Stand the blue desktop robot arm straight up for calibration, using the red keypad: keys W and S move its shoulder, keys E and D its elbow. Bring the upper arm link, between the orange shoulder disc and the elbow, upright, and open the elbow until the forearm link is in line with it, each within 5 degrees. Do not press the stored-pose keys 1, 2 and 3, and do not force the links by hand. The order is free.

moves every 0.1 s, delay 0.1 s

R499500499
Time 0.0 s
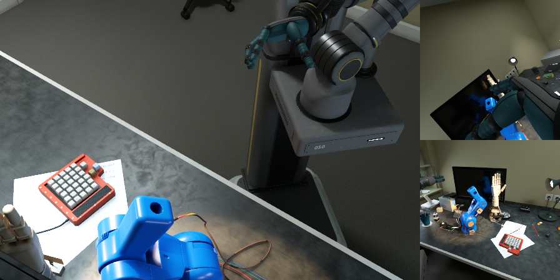C551 R535621395497513401400495502081t513490603i518589604m503590605e628631482

Rt506503501i500503499m500501500
Rt531522501i501508497m500508499
Rt549548489i503521488m500519496
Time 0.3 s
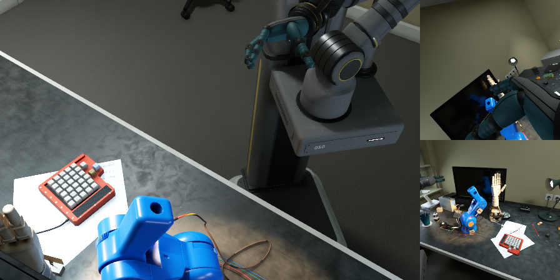C551 R535621395497513401400495502081t513490603i518589604m503590605e628631482

Rt544570472i504527481m500530487
Rt512577460i504524481m500529483
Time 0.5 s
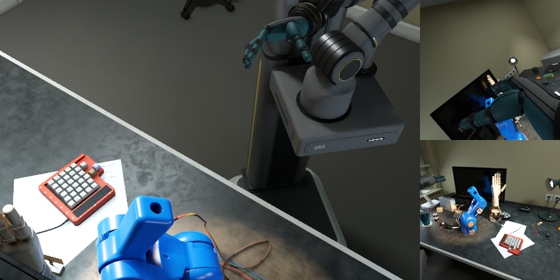C551 R535621395497513401400495502078t540506605i519596601m503597605e628631482

Rt489558466i502515486m500517489
Rt485532480i501503497m500508493
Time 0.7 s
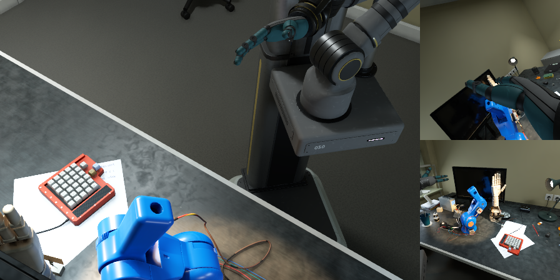C551 R535621395497513401400495502051t566553583i521615588m503618595e628631482

Rt491511493i499497503
Rt496495505i494477518m500480512
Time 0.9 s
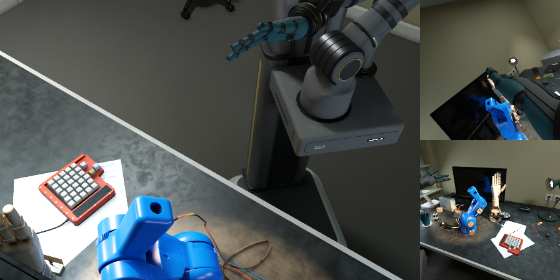C551 R535621395497513401400495502028t554582565i522620583m503625590e628631482

Rt492481511i492450524m500440514
Rt482469510i493432518m501416486
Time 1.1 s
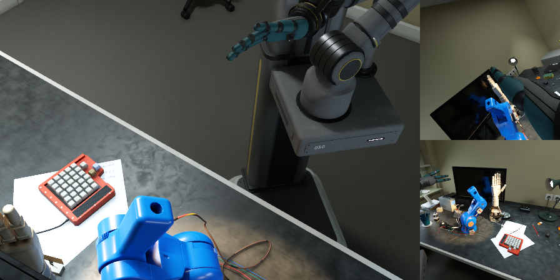C551 R535621395497513401400495502022t551584565i521614589m503622591e628631482

Rt472462500i497445507m502432463
Rt475469494m502466460
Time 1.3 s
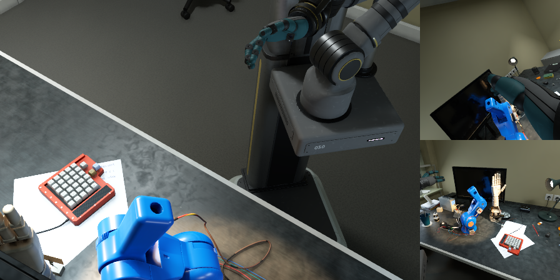C551 R535621395497513401400495502000t543570574i514577607m503570603e628631482

Rt484480494
Rt493492497
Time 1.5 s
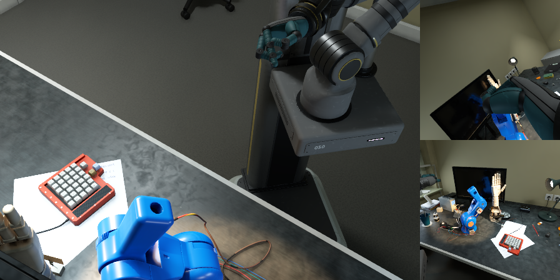C551 R535621395497513401400495502000t527548571i514548607m505538570e628631482

Rt498497498i500497499m500500497
R493505499503501501500t498497499i500495498m500500499e498496495
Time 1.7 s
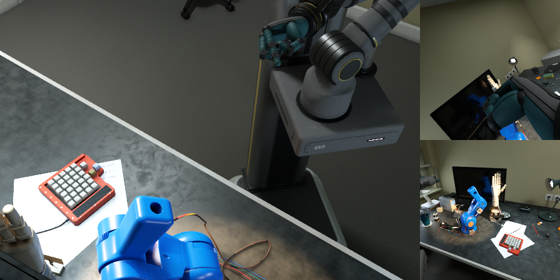C551 R535621395497513401400495502000t520540569i514546606m505536564e628631482

R482512501506501502500e492488492
R467521502511502503500i501497499
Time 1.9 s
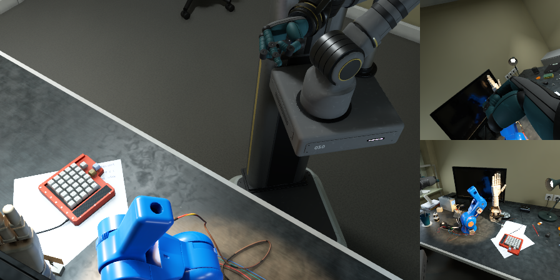C551 R535622395497514401400495502000t520539568i514543605m505537563e628630482

R454529505514503504500i500499500e471469485
R446534506517504505500e461465486
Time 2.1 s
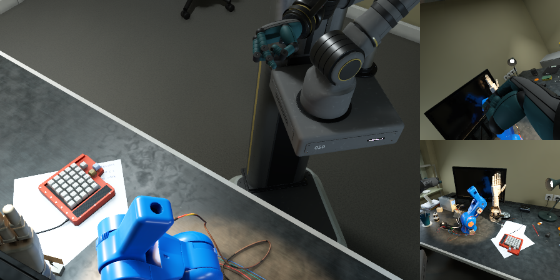C551 R531625396496518402400493503000t518537568i514541604m505537563e626628480

R443538507518504506500e456466485
R442539507518504506500e452468482
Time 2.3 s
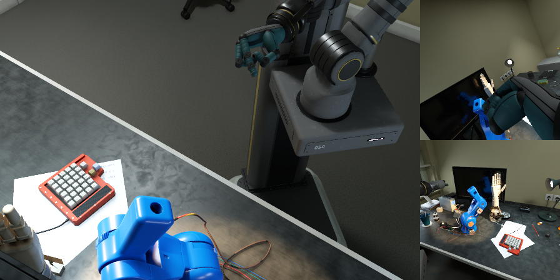C551 R522630397494527404401490504000t518537568i514541605m505537563e620622477

R442540508518504506500
R442540508518504506500
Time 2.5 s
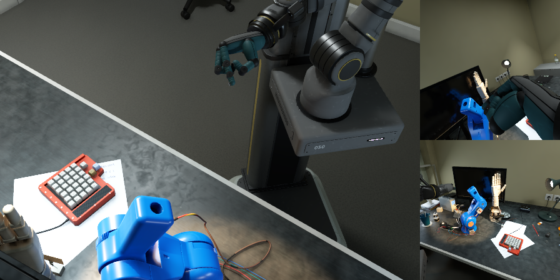C551 R513637398491536407401486504000t518537568i514540605m505537563e613616475

R443541508518504506500
R444541508518503506500
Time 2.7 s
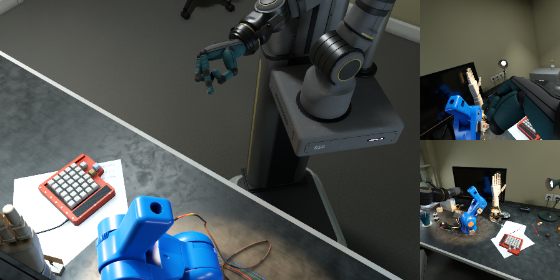C551 R503643400488545411402483505000t518537568i514540605m505537563e604612471

R444542509518503506500
R445542509517503506500
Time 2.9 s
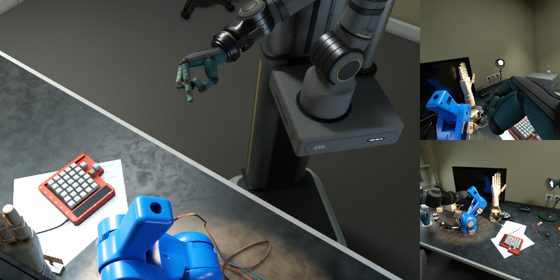C551 R494650401485553417402479504000t518537568i514540605m505537563e596609467

R445542510517503506500
R446543510517503506500
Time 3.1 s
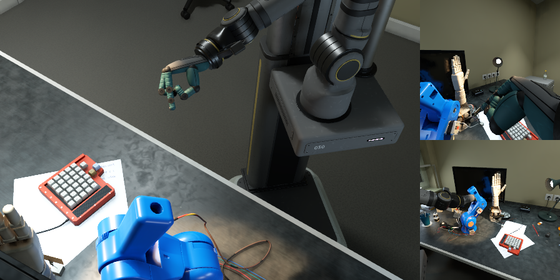C551 R485658403482561423403476503000t518537568i514540605m505537563e587607463

R447543510517502506500
R447544511517502506500
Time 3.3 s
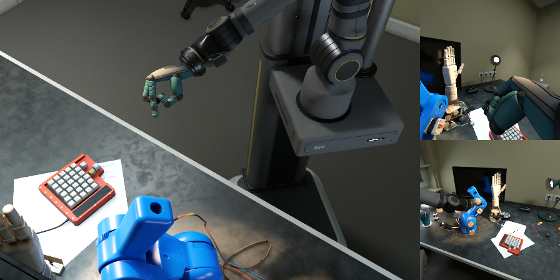C551 R476665405479567429404472502000t518537568i514540605m505537563e577607459

R448544511516502506500
R448545511516502506500
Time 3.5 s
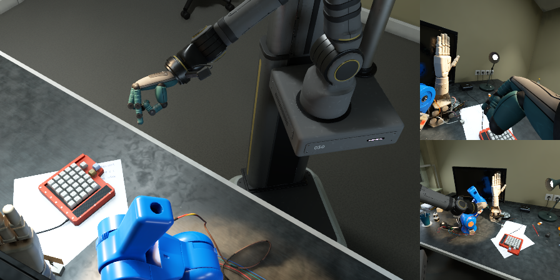C551 R467672407476573436405469500000t518537568i514540605m505537563e568609457

R449546511516502506500
R450547512516502506500e452528481
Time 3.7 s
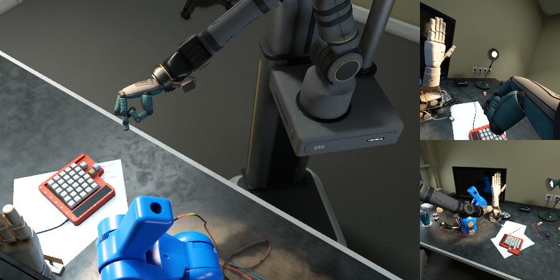C551 R458680409473577443406466498000t518537568i514540605m505537563e559612454

R451547512517502506500e454532480
R452548513516502506500e457536479
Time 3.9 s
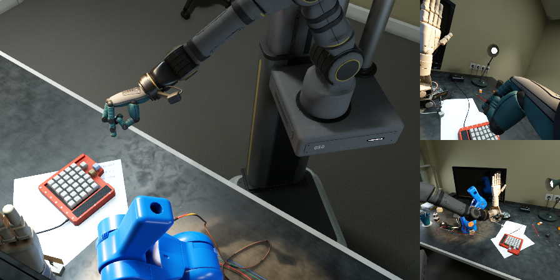C551 R450688411470581450407464496000t518537568i514540605m505537563e551616451

R453549513516502506500e459541477
R454550513516502506500e462546477
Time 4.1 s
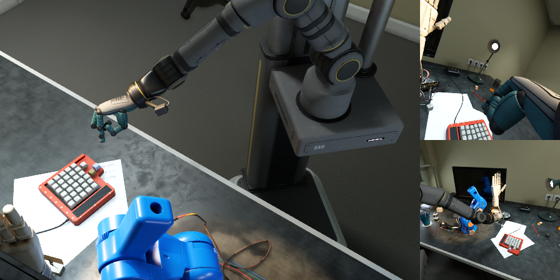C551 R442696414468585458408461493000t518537568i514540605m505537563e543622448

R455550513516502506500e464550478
R455550514516501506500e467555480
